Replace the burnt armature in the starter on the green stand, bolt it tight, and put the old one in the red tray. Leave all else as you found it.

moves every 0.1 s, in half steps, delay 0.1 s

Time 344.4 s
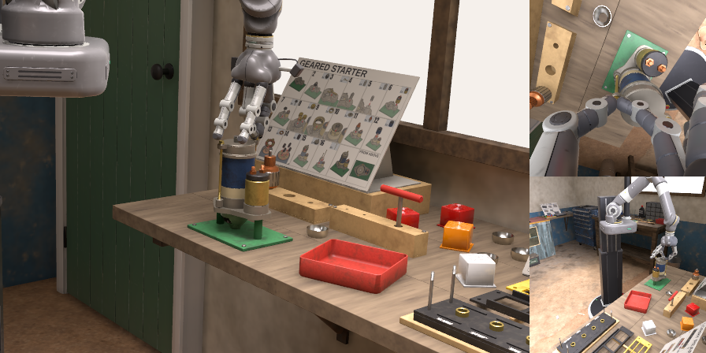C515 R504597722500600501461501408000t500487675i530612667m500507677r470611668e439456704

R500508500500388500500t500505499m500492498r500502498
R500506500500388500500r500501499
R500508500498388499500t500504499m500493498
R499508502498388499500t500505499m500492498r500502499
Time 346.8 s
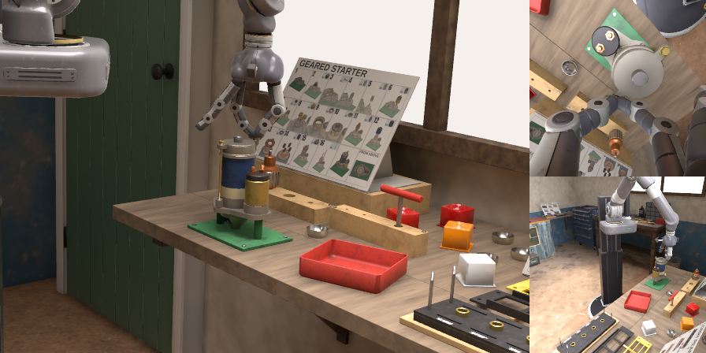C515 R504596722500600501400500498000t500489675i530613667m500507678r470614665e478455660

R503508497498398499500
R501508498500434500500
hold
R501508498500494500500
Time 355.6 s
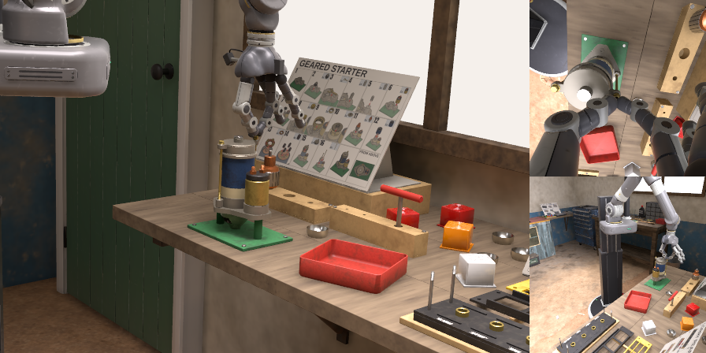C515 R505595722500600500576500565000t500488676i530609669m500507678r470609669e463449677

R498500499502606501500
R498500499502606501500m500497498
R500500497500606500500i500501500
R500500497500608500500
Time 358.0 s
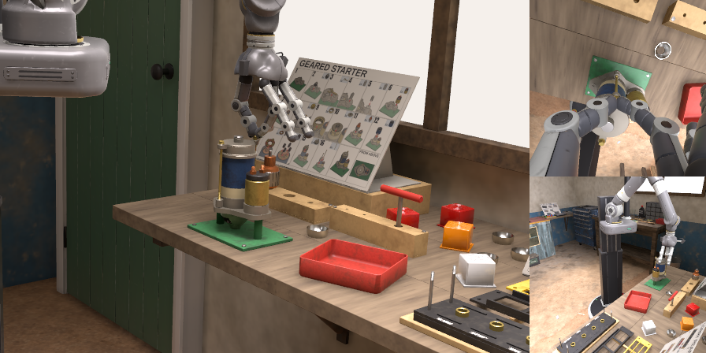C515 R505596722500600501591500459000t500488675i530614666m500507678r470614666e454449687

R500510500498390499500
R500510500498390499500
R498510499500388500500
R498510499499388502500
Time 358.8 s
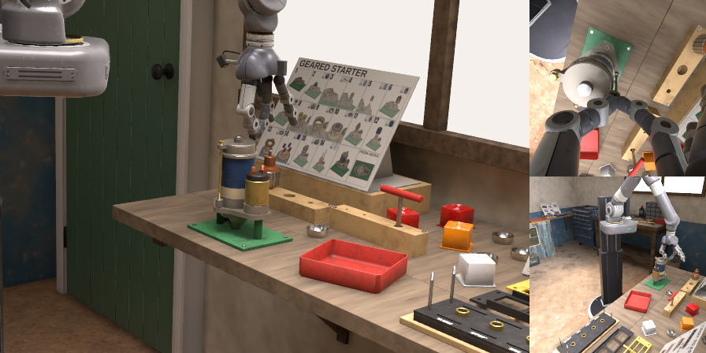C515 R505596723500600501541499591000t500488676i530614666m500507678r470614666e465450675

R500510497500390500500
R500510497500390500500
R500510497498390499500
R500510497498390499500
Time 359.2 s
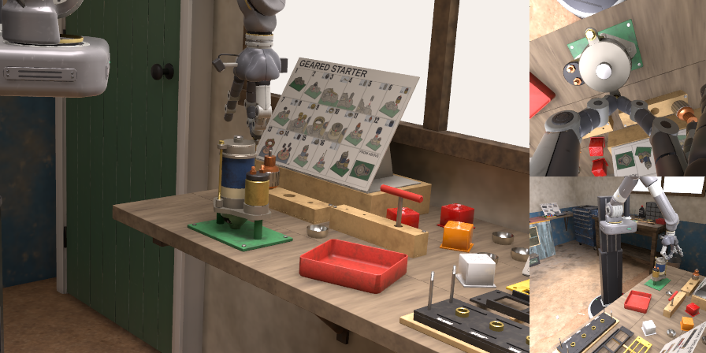C515 R504596723500600501460499592000t500488676i530614666m500507678r470614666e471451669

R501510496500388500500
R503510497500388500500
R503510497498390499500
R503510497498390499500
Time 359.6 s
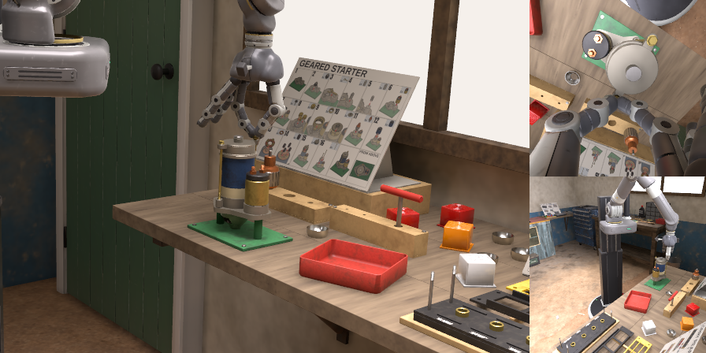C515 R504596722500600501402500521000t500489676i530614666m500507678r470614666e478454661

R503510497500392500500
R503510497500396500500
R504510498500430500500
R503510500500472500500
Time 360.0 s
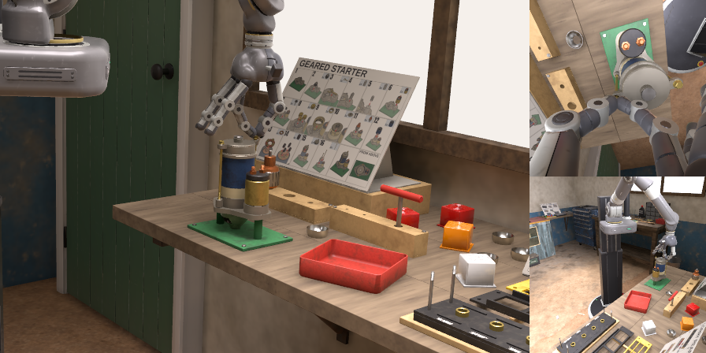C515 R504596722500600501412500453000t500488676i530614666m500507678r470614666e482457656

hold
hold
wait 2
R502500501
R502494501500506500500
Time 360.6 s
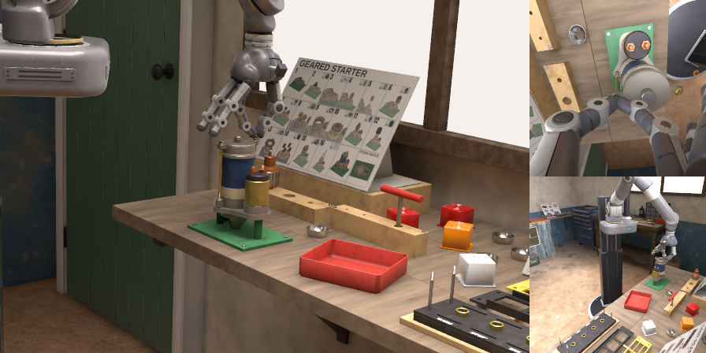C515 R504596722500600501413500451000t500488676i530614666m500507678r470614666e482457655

R502494501500542500500t500505498m500491496
R502496501500582500500
R500498503500602500500m500492496
R500500503500606500500t500506498i500499500m500491496r500499500
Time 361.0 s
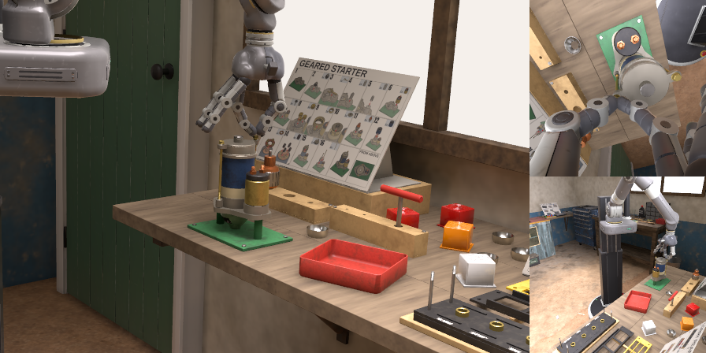C515 R504595722500600500402500482000t500488676i530614666m500507678r470614666e480455657

R502498501500606500500t500507497i500498501m500489495r500498501
R503498500500608500500t500508497i500497502m500488494r500497502
R500500500502608501500i500497502m500487494r500497502
R502500501502608501500t500509496i500496503m500485493r500496503
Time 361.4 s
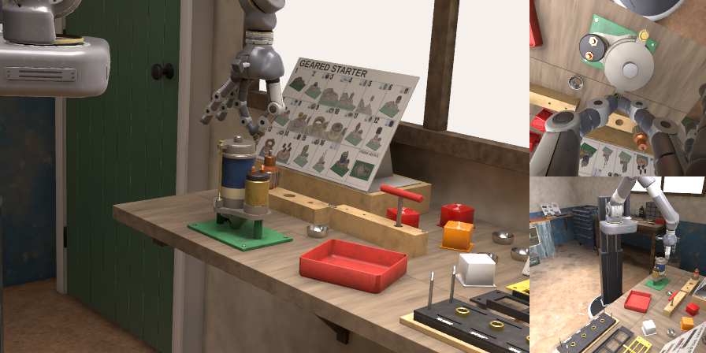C515 R504595722500600500421500561000t500488676i530612667m500507678r470612667e475452663

R503500500500608500500t500508497i500492505m500487494r500492505
R501500498499608502500t500502499i500492505m500495498r500492505
R501500498499606502500t500501499i500496502m500496498r500496502
R503500500500606500500i500501499m500497498r500501499
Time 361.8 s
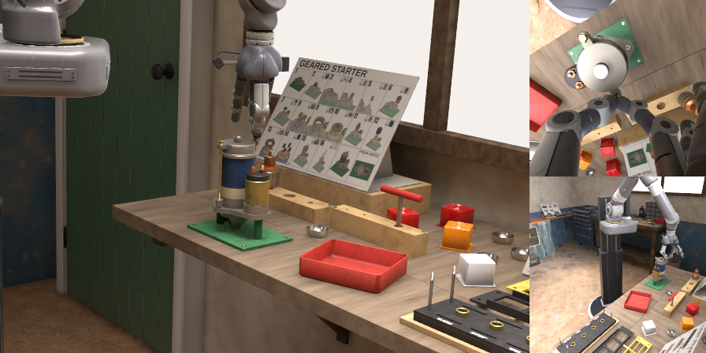C515 R505595723500600501493499600000t500489676i530605671m500507678r470605671e469450669

R500500500500608500500i500505497r500505497
R500500500500608500500i500505497r500505497
R501500498500606500500i500504498r500504498
R501498498502606501500i500503498r500503498
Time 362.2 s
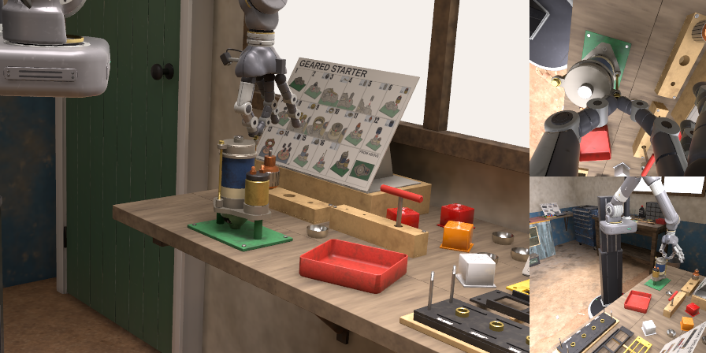C515 R505595722500600500576500565000t500488676i530608670m500508678r470608670e462449678

R501498498502608501500
R500500497500606500500
R498500499500606500500
R497500500500606500500t500501499
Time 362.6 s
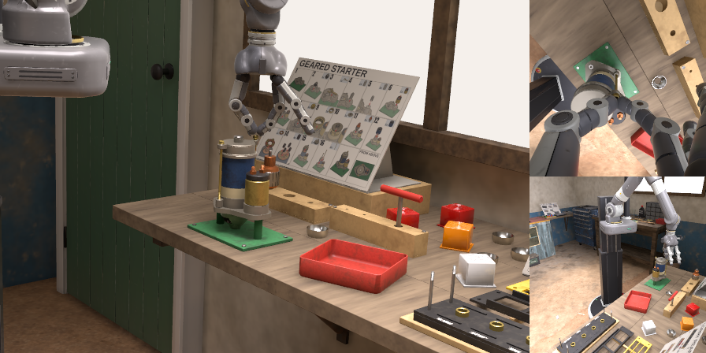C515 R505595722500600501600500497000t500488675i530610668m500508678r470610668e458448682

R500500497500608500500
R500502497500608500500
R498500499500606500500
R498500499500606500500
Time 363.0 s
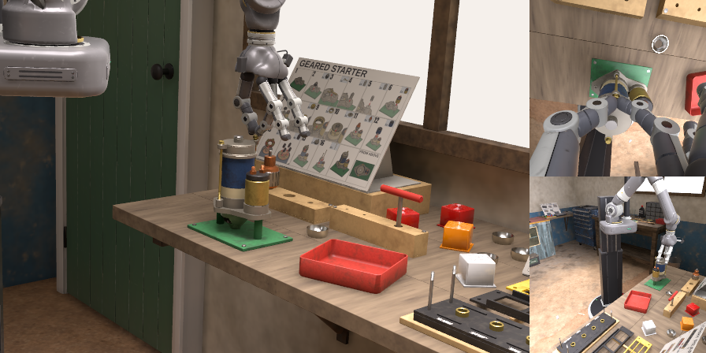C515 R505595722500600501556501417000t500487675i530610668m500507678r470610668e450449690

R498500499500608500500
R498502499499608502500
R497500500500606500500
R497502500500602500500
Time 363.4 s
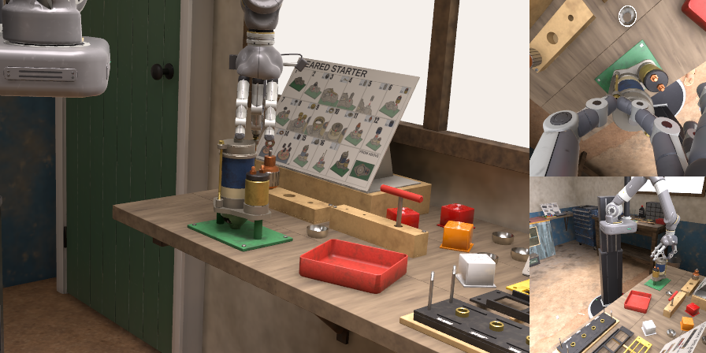C515 R505595722500600501486501401000t500487675i530610668m500507678r470610668e445451696

R497508500500566500500
R500516500500516500500
R503514500500460500500
R503510500500414500500t500504499i500502499m500493498r500502499
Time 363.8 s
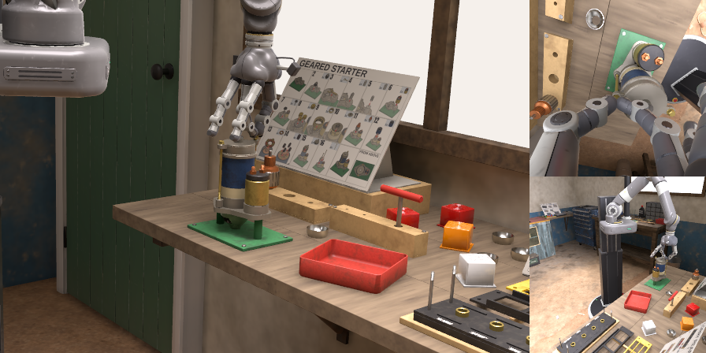C515 R504596722500600501445501417000t500487675i530610668m500507677r470610668e442453700

R503510500498392499500i500503498r500503498
R503510500498388499500t500505499m500492498
R503510500500388500500
R503510500500388500500t500504499m500493498
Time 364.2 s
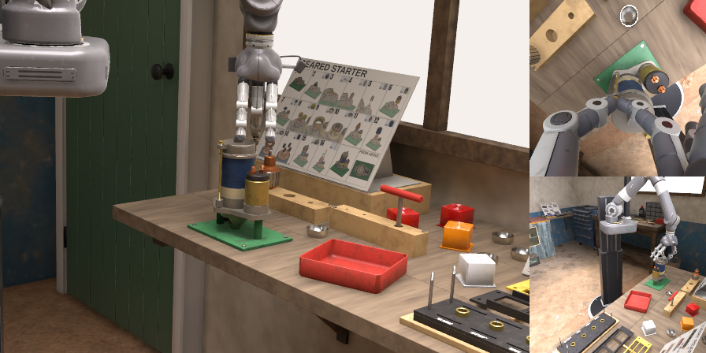C515 R505596722500600500520500402000t500488675i530613666m500507677r470613666e449451693

R502510501500388500500t500505499i500501499m500492498r500501499
R502510501500390500500
R502510501500390500500
R500510503500390500500
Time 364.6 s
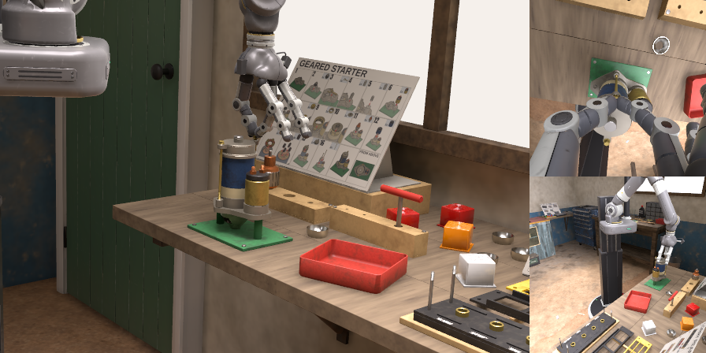C515 R505596722500600501581500441000t500487676i530613666m500507677r470613666e454449687

R499510502500390500500
R499510502500388500500
R499510502498388499500
R498510499498390499500
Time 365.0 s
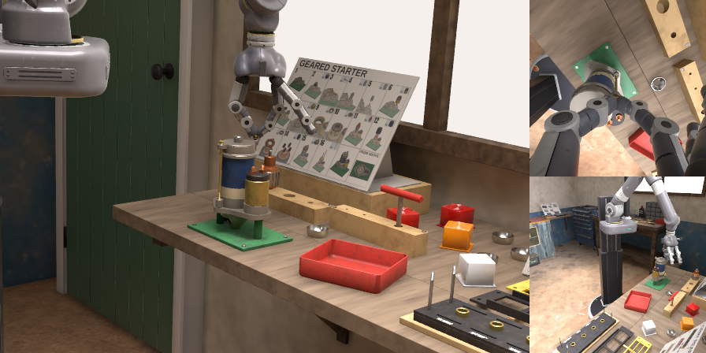C515 R505596722500600501595499531000t500488676i530614665m500507678r470614665e461449679

R498510499500390500500
R498512499499390502500
R498512499499388502500
R498510499500390500500
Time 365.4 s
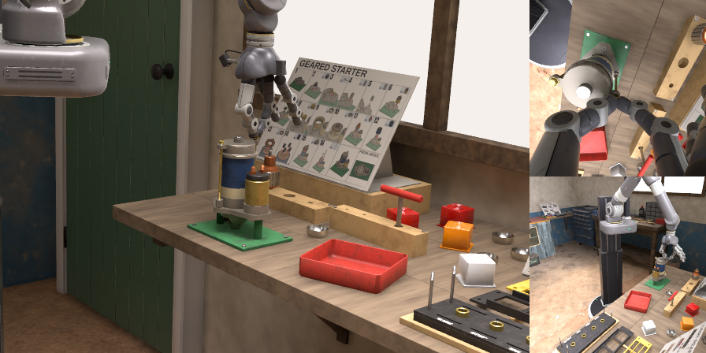C515 R505596723500600501541499591000t500488676i530614665m500507678r470614665e467450673

R500510497500390500500
R500512497498390499500
R500512497498388499500
R500510497500388500500
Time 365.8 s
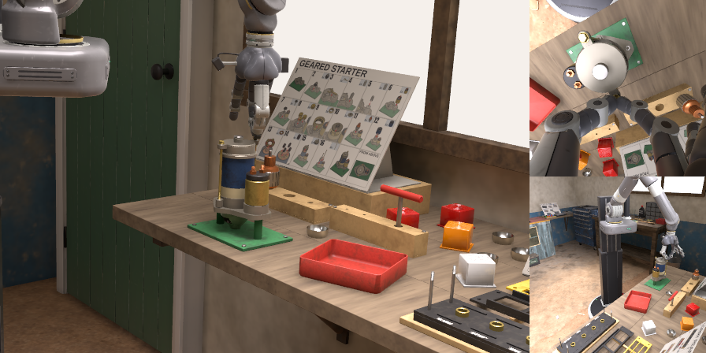C515 R504596723500600501460500592000t500488676i530614665m500507678r470614665e473452666

R501510496500390500500
R501512496500390500500
R501512496498390499500
R503510497498390499500
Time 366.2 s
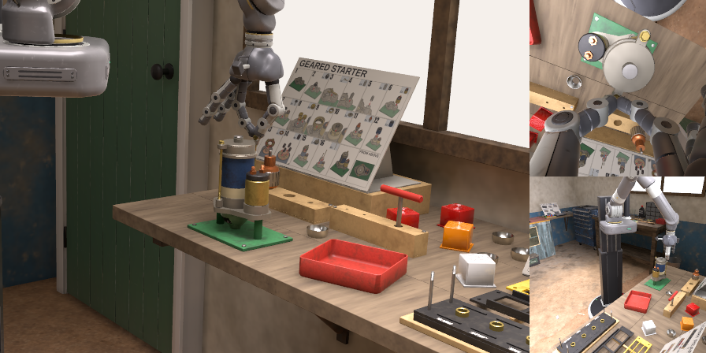C515 R504596723500600501405500531000t500488676i530614665m500507678r470614665e478454660

R503510497500390500500
R504510495500396500500
R504510498500430500500
R503512500500472500500
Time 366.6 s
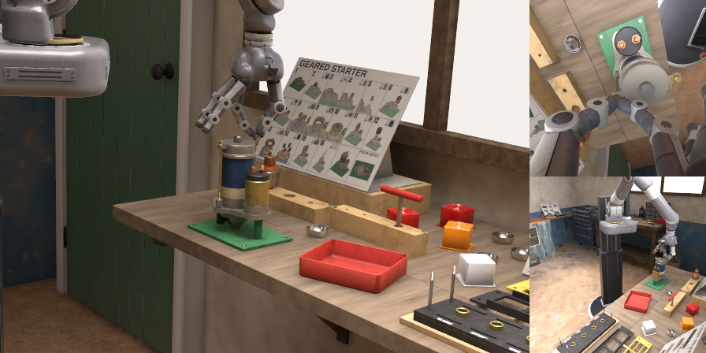C515 R504596722500600501408500462000t500488676i530614665m500507678r470614665e482457655

hold
hold
hold
hold
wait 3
